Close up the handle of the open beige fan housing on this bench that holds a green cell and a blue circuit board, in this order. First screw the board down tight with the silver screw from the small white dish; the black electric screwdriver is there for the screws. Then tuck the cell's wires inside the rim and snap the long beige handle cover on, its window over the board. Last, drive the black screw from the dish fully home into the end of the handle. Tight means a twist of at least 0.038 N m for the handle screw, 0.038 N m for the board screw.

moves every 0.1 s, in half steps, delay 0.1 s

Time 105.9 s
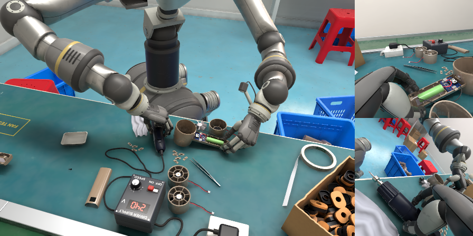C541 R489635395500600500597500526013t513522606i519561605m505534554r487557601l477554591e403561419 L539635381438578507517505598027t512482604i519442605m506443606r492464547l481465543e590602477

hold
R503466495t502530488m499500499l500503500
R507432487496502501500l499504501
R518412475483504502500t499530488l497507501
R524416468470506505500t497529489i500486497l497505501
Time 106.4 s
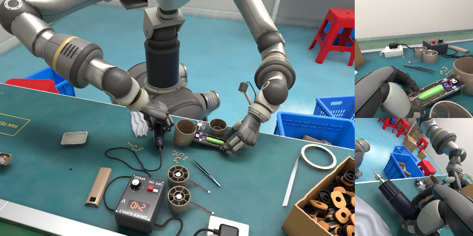C541 R490626393499600497597501525012t515523605i519562605m505534553r487557601l476556592e402558419 L539635381438578507517505598027t512482604i519442605m506443606r492464547l481465543e590602477

R529428464461506508500t495528489m500500501l500500499
R529438464459508509500t493529488l502497499
R531444464457508509500
R531446462455508508500
R531446462455506508500
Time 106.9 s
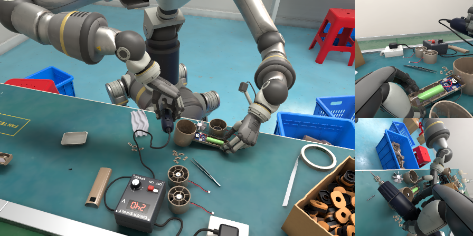C541 R496609383492594466597515517012t512523605i519562605m505534554r487558601l476557591e405557416 L539635381438578507517505598027t512482604i519442605m506443606r492464547l481465543e590602476

R531446462455506508500
R532452468457508509500
R534458475457508509500e540512468
R541472491455508508500
R546484506455506508500
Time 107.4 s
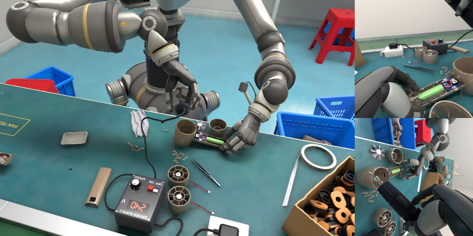C541 R506595372481569430596527500012t512523605i519562605m505534554r487558601l476557591e416561407 L539635381438578507517505598027t512482604i519442605m506443606r492464547l481465543e590602476

R549494517457506509500
R551496518457508509500
R553498518455508508500
R553498520455508508500
R551496520455508508500e586538481
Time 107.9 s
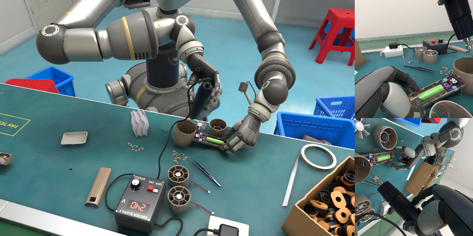C541 R519592376472535411594530482012t512523605i519562605m505534554r487558601l476557591e437574400 L539635381438578507517505598027t512482604i519442605m506443606r492464547l481465543e590603476

R549498517457506509500
R540514513463506508500
R529530515470506505500
R514538511481504504500t502528489m500500499l501498500
R501538506l502496500
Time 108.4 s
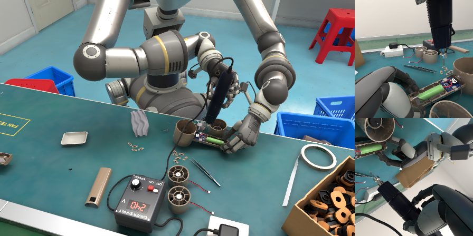C541 R528594380465504406590527467012t512523605i519562605m505534554r487558601l476557591e451581399 L539635381438578507517505598027t512482604i519442605m506443606r492464547l481465543e590603476

R495524503t501528489l503495500
Rt498528489l503495500
R500500500t495528489r502491497
Rt493529488l500498500
hold
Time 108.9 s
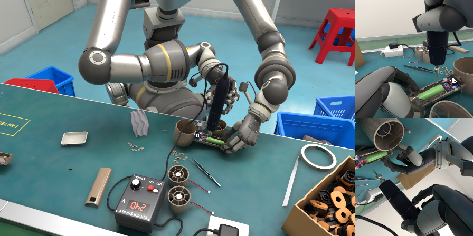C541 R528600381464501407590527466012t515523605i519562605m505534553r487557601l478554592e452584400 L539635381438578507517505598027t512482604i519442605m506443606r492464547l481465543e590603476

hold
hold
hold
R502504502498498508500
R501510504497498514500
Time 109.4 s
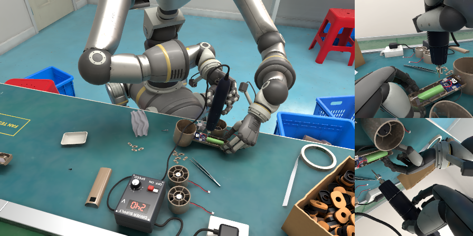C541 R528600380465501406590528466012t514523605i519562605m505534553r487557601l477555592e452584400 L539635381438578507517505598027t512482604i519442605m506443606r492464547l481465543e590603476

R501514504497498514500
R499516504498498510500
R500510502499500506500
hold
hold
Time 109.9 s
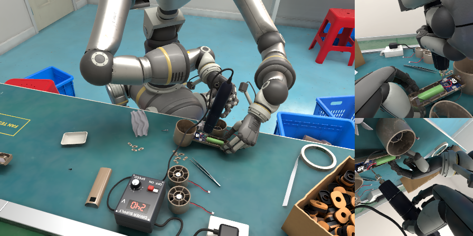C541 R529603381466495406587535467012t514523605i519562605m505534553r487557601l477555592e453585401 L539635381438578507517505598027t512482604i519442605m506443606r492464547l481465543e590603476

hold
R502500502
hold
R502500502
hold
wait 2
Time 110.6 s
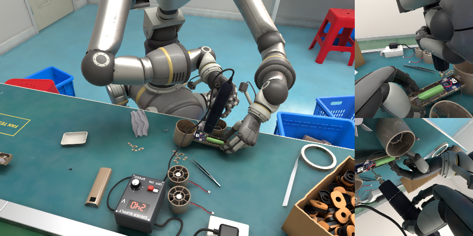C541 R529603382466495406587535466012t514523605i519562605m505534553r487557601l477555592e453585401 L539635381438578507517505598027t512482604i519442605m506443606r492464547l481465543e590603476

R500500502
R500502502
hold
R500502500
R500502500
R498502500
hold
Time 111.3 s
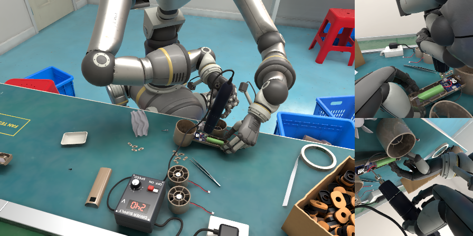C541 R529603382466495406587535466012t513523605i519562605m505534553r487558601l477555592e453585401 L539635381438578507517505598027t512482604i519442605m506443606r492464547l481465543e590603476

Lt499484496
R500502502
hold
hold
hold
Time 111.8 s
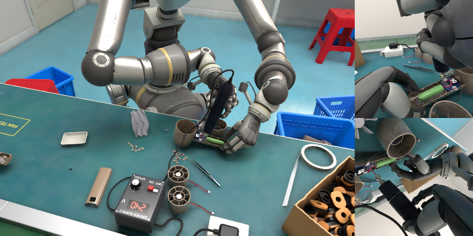C541 R529604382466495406588535466012t513523605i519562605m505534553r487558601l476555592e453585401 L539635381438578507517505598027t512482604i519442605m506443606r492464547l481465543e590603476

Rt501528489m500499505l500501499
Rt500528489m500500507l500502499
Rm500501508l500503499
Rt498528489m500501507l501501499
Rm501499505l501499500
Rt497528489m501497502
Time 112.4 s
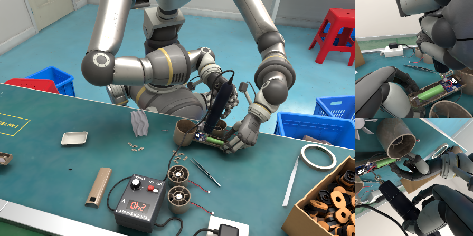C541 R529604382466496406588535467012t513523605i519562605m505534561r487558601l477557591e453586401 L538635381438578507517505598027t511482604i519442605m506443606r492464547l481465543e590603476

hold
hold
Lt502484497i499507499
hold
hold
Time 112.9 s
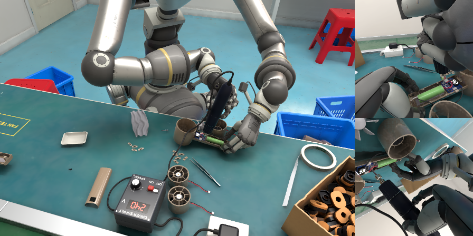C541 R529604382466496406588535467011t513523605i519562605m506531562r487558601l477556591e453586401 L539635381438578507517505598027t511483604i519442605m506443606r492464547l481465543e590603476

Rt500527490m498500492
hold
Rt498528489m499499494
Rt496528489
Rt495528489m499500498
Rt494528489
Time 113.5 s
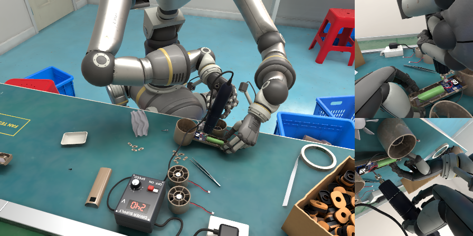C541 R529604382466496406587535467010t514523605i519562605m504530554r487558601l477556591e453586401 L539635381438578507517505598027t511483605i518442605m506443606r492464547l481465543e590603476

hold
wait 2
R505466497
R508434494502498500500
R494434488517496498500
R473458486532494495500
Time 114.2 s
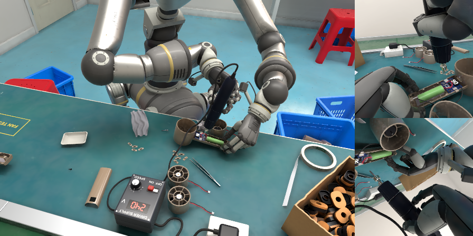C541 R530597381466496406588535467011t513523605i519562605m503531553r487558601l477556591e454583400 L539635381438578507518505598027t511483605i518442605m506443606r492464547l481465543e590603476

R457478482538492494500
R453492483543490493500e417456504 Lt503483496
R451496483543490493500e414452509
R449496482543492493500e414450517
R449498482543492493500
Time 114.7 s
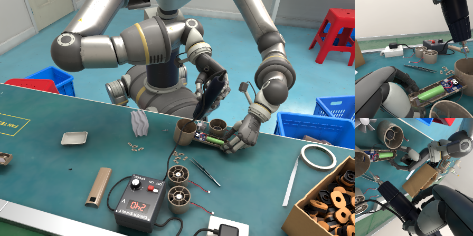C541 R519593377475533409591539489011t512523605i519562605m503531553r487558601l477557591e431570401 L539635381438578507517505598027t512483605i518442605m506443606r492464547l481465543e591603476

R451498481543492493500
R453502483543492493500
R454506487543490491500
R458520505545490492500
R462534522545492494500
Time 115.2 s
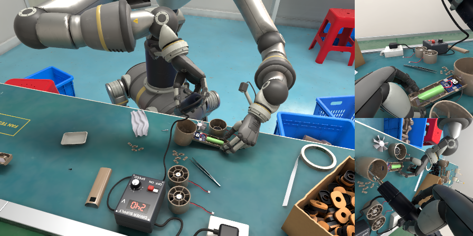C541 R506595373485567428594533511011t512523605i519562605m503531552r487559601l477557591e413559409 L539635381438578507518505598027t512483605i518442605m506443606r492464547l481465543e590603476

R468544532543492493500
R468548534543492493500
R467550536543490493500
R468550534543490493500
R468550534543492493500
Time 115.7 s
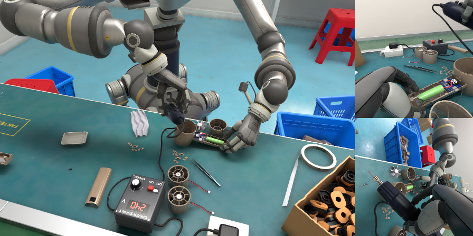C541 R497608383495591459593519530011t512523605i519562605m503531552r487559601l477557591e405557416 L539635381438578507518505598027t512483605i518442605m506443606r492464547l481465543e590603476

R470552534543492493500
R472554535541492493500
R472558531536492494500
R478562524523496497500
R488560518511498498500
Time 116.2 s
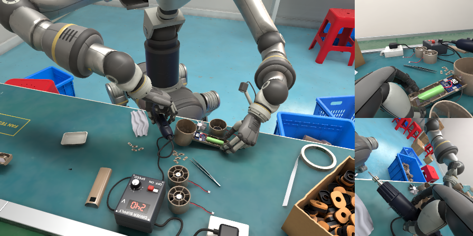C541 R490621391501600491592502540011t511523605i519562605m503531552r487559601l477557591e403558418 L539635381438578507518505598027t512483605i518442605m506443606r492464547l481465543e590603476

R496548509t502527490l500498500
R499534504l500497501
R500518502l500495501
Rt500527490
Rt498528490 Lt501483496i500507498
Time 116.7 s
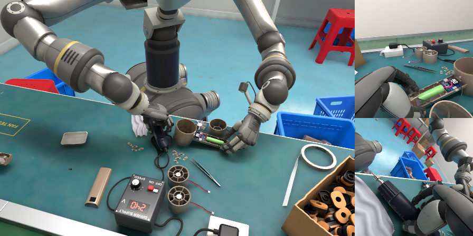C541 R489633394502600496591500541011t514523605i519562605m503531552r487558601l477555593e404562418 L539635381438578507518505598027t512483605i518442605m506443606r492464547l481465543e590603476

Rt496528490l501498499
hold
R500500500
hold
hold
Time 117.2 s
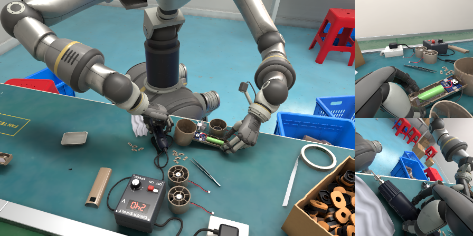C541 R489633394502600495591500541011t513523606i519562605m503531552r487557601l477554592e404562418 L539635381438578507517505598027t512483605i519442605m506443606r492464547l481465543e590603476

hold
hold
R500500500
hold
hold
hold
hold
R500500500
hold
R500500500
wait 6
Rt499494499i501510500r500510500l500513500
Rt500482498i500512500l501513500
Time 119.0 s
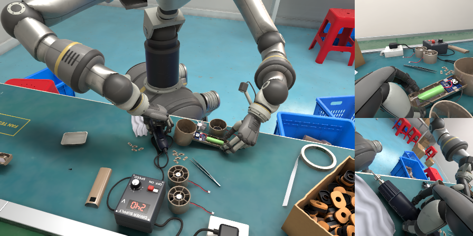C541 R489634394502600495591500541011t513523606i519562605m503531552r487557601l477554592e404562418 L539635381438578507517505598027t512483605i519442605m506443606r492464547l481465543e590603476

Rt503480498i500512500r501511500l501513499
R500502500t503486498r500510499l501507499
Rt500495499i500499500r500505500l499502500
Rt497499500i499496500r500501500l499499500
Rt497501501l499497500
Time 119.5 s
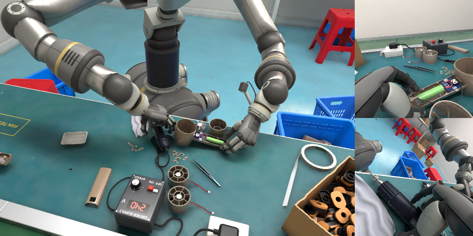C541 R489634394502600495591500541034t515505603i519573605m503531552r488572601l477570592e404562418 L539635381438578507517505598027t512483605i519442605m506443606r492464547l481465543e590603476

hold
Ri500499500
Rt500501500
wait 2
R500474500
R500446500
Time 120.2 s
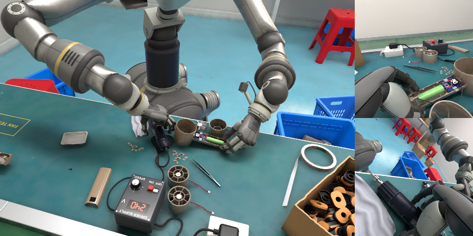C541 R489634394502600495591500541032t512506604i519570605m503531552r488571601l477567592e404562418 L539635381438578507517505598027t512483605i519442605m506443606r492464547l481465543e590603476

R500430500t500502500r500499501
R500428500t500503500r501499501
R500432500t500504500i499500500
R500440500l500501500
R500464500r501500500
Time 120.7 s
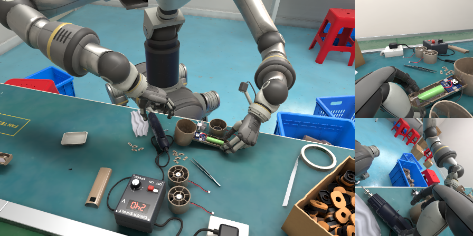C541 R489616394502600495591500541029t513509604i518570605m503531552r489570602l477567592e401555420 L539635381438578507517505598027t512483605i519442605m506443606r492464547l481465543e590603476

hold
Rt500501500
hold
Rt500512500i500494500m502503501r500494500l500494500
Rt499515501i501492501r499492501l499488501
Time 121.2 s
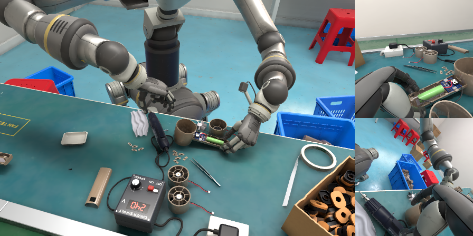C541 R489613394502600495591500541025t513513604i518569605m503531553r490569602l477567592e401555420 L539635381438578507517505598027t512483605i519442605m506443606r492464547l481465543e590603476

Rt499515501i502494501r499487498l499487500
Rt500514500i501494501r499487497l500488499
Ri500494501r500487496l502489498 Lt503483496
Ri500494500r501488495l503489497
Ri499493500r502488494l504490496
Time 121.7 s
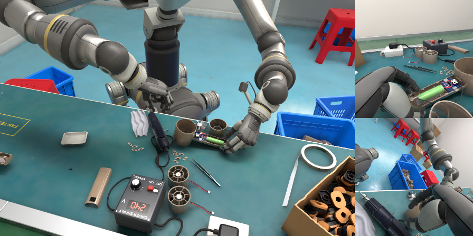C541 R489613394502600495591500541003t512531605i519559607m505534553r488551599l477549591e401555420 L539635381438578507517505598027t512483605i519442605m506443606r492464547l481465543e590603476

Ri499492499r502489494l504490495
Ri499492499r502490493l504491495
Ri499492499r501490492l503491494
Rr501491492l503491493
Ri500497499r500492491l503492493
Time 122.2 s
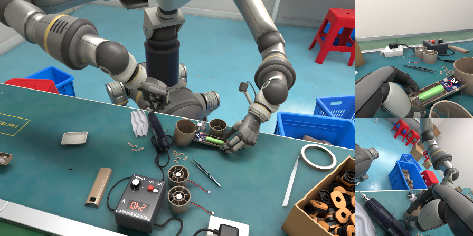C541 R489613394502600495591500541000t512532605i517548606m505534553r491535588l483534583e401555420 L539635381438578507518505598027t513483605i519442605m506443606r492464547l481465543e590603476

Rr501492491l503493492
R504500501498502500500r501493491l504494492 L500498500
R519504504493510496500r501494490l503496493 L496492501498500491500
R537508510485520493500r501495490l503498494 L494484501496500483500
R548508515480526489500r501495490l502499496 L492480500495500478500
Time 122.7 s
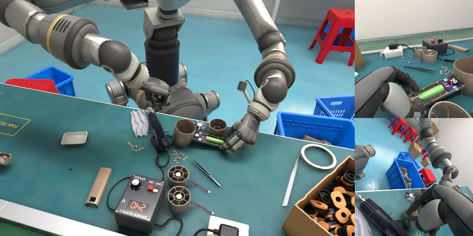C541 R493614395504599490594500534000t512533605i518546605m505534553r493523574l485523569e401555420 L538633381443582506518506598027t513483605i519442605m506443606r492464547l481465543e591602476

R552508516478528489500r500497491l502500496 L491480502495500478500t501483496
R553510518476528488500l502501497 L491478502497500479500
R555510519476528488500r500500495l502501497 L489478502497500479500
R556510517476528486500r500501495l502501497 L487474501497500479500
R555512512476528486500l502501497 L487472501495502476500
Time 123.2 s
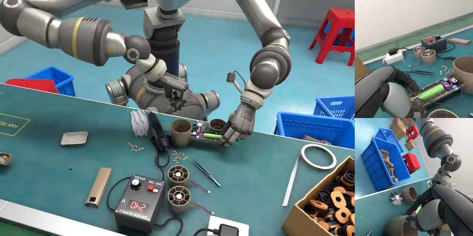C541 R507616399509594468599494510000t512533605i518546605m505534553r494521565l485522563e404562418 L536628382461592502519505598027t513483605i519442605m506443606r492464547l481465543e593598473

R552516504476530486500r499501496l502501497 L487472501495502476500
R550520497476530486500r499501496l501501497e544572486 L487474501496500481500
R547522492478528489500r499501496l501502497 L492484500498500489500e503486486
R542520489480524489500r499502496l501502497 L498494500499500496500
R533516491483520492500r500502497l501502497
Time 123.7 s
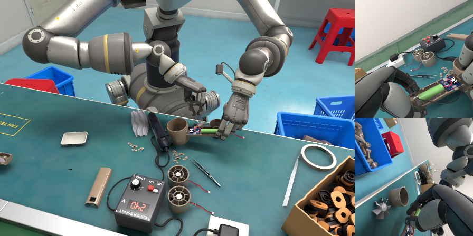C541 R520621398508585448598482487000t512533605i518546605m505534553r493523559l484524557e415580415 L534622382474596500520506598027t513483605i519442605m506443606r492464547l481465543e593594470

R522512495487516493500r500502497l501502497
R513508497493508496500r499502497l501501496
R504504499496502499500r499502497l501501496
Rr499502497l501502497
Rr499503497l500502497
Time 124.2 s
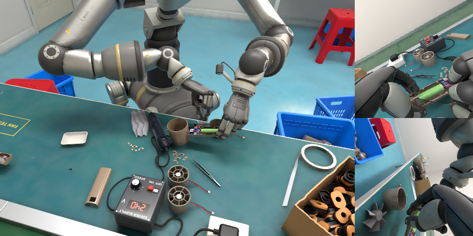C541 R523623397507581442596478481000t512533605i518546605m505534553r493526554l484526553e420587416 L534623382474597500520506598027t513483605i519442605m506443606r492464547l481465543e593594470

R500500498l500502497
R501508494499500506500r499503498l500502497 Lt500483496i499508498m500509497
R502516490497500512500r500503498l500502497
R504520491498500510500r500503498l500502498
R504518491499500506500l500502498
R501512488l500502498
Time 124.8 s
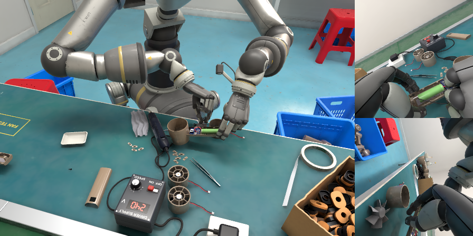C541 R524626395502581441597484481000t512533605i518546605m505534553r492531550l483530547e422588415 L534623382474597500520506598027t512483605i519442605m506443606r492464547l481465543e593594470

R497502485
R495494485
R494488488
R496484491
R496484491
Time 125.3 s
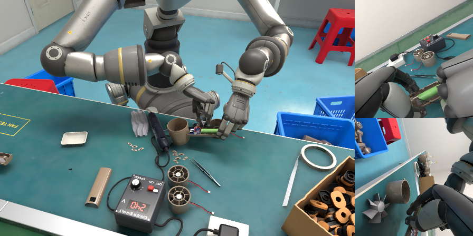C541 R523625392502581441597484482000t512533605i518546605m505534553r492532550l482531546e421586414 L534623382474597500520506598027t512483605i519442605m506443606r492464547l481465543e593594470

R496486491
R494486488 Lt500482496m499509496
R495488487 Lt500483496
R495490485
R496496483
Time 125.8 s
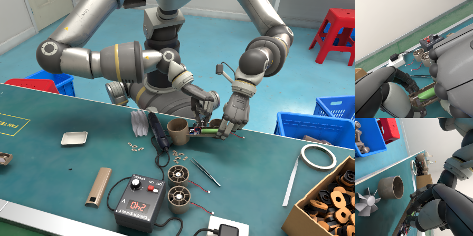C541 R522621389502581441597484482000t513533605i518546605m505534553r492532550l482531546e420583414 L534623382474597500520506598027t512483605i519442605m506443606r492464547l481465543e593594470

R496498483
R496498481
R498498483
R498500489
Ri500500501 Lt501481495i499509498m500510496
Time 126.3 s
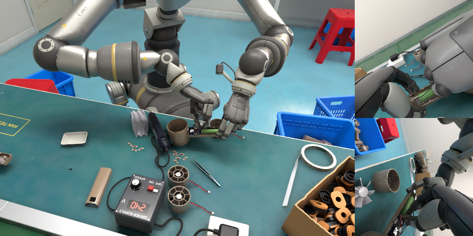C541 R521621384502581441597484482000t513533605i518545605m505534553r492532550l482531546e419582413 L534623382474597500520506598027t512483605i519442605m506443606r492464547l481465543e593594470

Ri500499501 Lt501479494i499510497m500511495
Lt501477493i499511497m500512495
R500500500i500501500
R502500511i500503500
R503500521500502500500i500506501
